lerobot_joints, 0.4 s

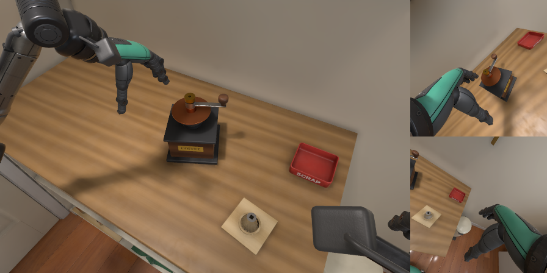R joints 106 51 -59 123 -102 105 -115, 442 -142 1130, 0 0 -100, 100 0 0, 96, tips 15 -12 123, 21 106 124, 4 106 125, -13 107 122, -28 104 102. L joints 64 62 -17 113 66 -101 29, 500 326 1091, 0 0 -100, -100 0 0, 96, tips 15 12 123, 21 -106 124, 4 -106 125, -12 -107 122, -28 -104 102. Torso joints 211. Base. Camera 281 -33 1429, 47 42 -78, 63 -77 -3
{"right_j1.pos": 106.1, "right_j2.pos": 51.0, "right_j3.pos": -58.8, "right_j4.pos": 123.0, "right_j5.pos": -102.4, "right_j6.pos": 105.4, "right_j7.pos": -114.8, "right_grip.pos": 100, "right_thumb_x.pos": 14.9, "right_thumb_y.pos": -12.0, "right_thumb_z.pos": 123.1, "right_index_x.pos": 21.1, "right_index_y.pos": 105.6, "right_index_z.pos": 124.2, "right_middle_x.pos": 3.9, "right_middle_y.pos": 106.3, "right_middle_z.pos": 125.3, "right_ring_x.pos": -12.5, "right_ring_y.pos": 106.7, "right_ring_z.pos": 121.6, "right_little_x.pos": -28.1, "right_little_y.pos": 104.4, "right_little_z.pos": 102.2, "left_j1.pos": 63.5, "left_j2.pos": 62.3, "left_j3.pos": -17.2, "left_j4.pos": 113.1, "left_j5.pos": 66.2, "left_j6.pos": -101.5, "left_j7.pos": 28.9, "left_grip.pos": 100, "left_thumb_x.pos": 15.1, "left_thumb_y.pos": 12.0, "left_thumb_z.pos": 123.1, "left_index_x.pos": 21.1, "left_index_y.pos": -105.7, "left_index_z.pos": 124.2, "left_middle_x.pos": 4.0, "left_middle_y.pos": -106.2, "left_middle_z.pos": 125.3, "left_ring_x.pos": -12.5, "left_ring_y.pos": -106.9, "left_ring_z.pos": 121.5, "left_little_x.pos": -28.1, "left_little_y.pos": -104.4, "left_little_z.pos": 102.2, "t1.pos": 210.8, "forward.pos": 0.0, "left.pos": 0.0, "turn_left.pos": 0.0}

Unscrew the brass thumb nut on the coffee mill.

{"right_j1.pos": 106.5, "right_j2.pos": 50.5, "right_j3.pos": -58.9, "right_j4.pos": 123.1, "right_j5.pos": -102.4, "right_j6.pos": 105.8, "right_j7.pos": -114.4, "right_grip.pos": 100, "right_thumb_x.pos": 14.9, "right_thumb_y.pos": -12.0, "right_thumb_z.pos": 123.1, "right_index_x.pos": 21.1, "right_index_y.pos": 105.6, "right_index_z.pos": 124.3, "right_middle_x.pos": 3.9, "right_middle_y.pos": 106.3, "right_middle_z.pos": 125.3, "right_ring_x.pos": -12.6, "right_ring_y.pos": 106.7, "right_ring_z.pos": 121.6, "right_little_x.pos": -28.2, "right_little_y.pos": 104.3, "right_little_z.pos": 102.2, "left_j1.pos": 62.8, "left_j2.pos": 63.0, "left_j3.pos": -16.4, "left_j4.pos": 113.3, "left_j5.pos": 66.7, "left_j6.pos": -101.1, "left_j7.pos": 28.8, "left_grip.pos": 100, "left_thumb_x.pos": 15.1, "left_thumb_y.pos": 12.0, "left_thumb_z.pos": 123.1, "left_index_x.pos": 21.1, "left_index_y.pos": -105.7, "left_index_z.pos": 124.2, "left_middle_x.pos": 4.0, "left_middle_y.pos": -106.2, "left_middle_z.pos": 125.3, "left_ring_x.pos": -12.5, "left_ring_y.pos": -106.9, "left_ring_z.pos": 121.5, "left_little_x.pos": -28.1, "left_little_y.pos": -104.4, "left_little_z.pos": 102.2, "t1.pos": 210.9, "forward.pos": 12.2, "left.pos": -11.5, "turn_left.pos": -5.4}
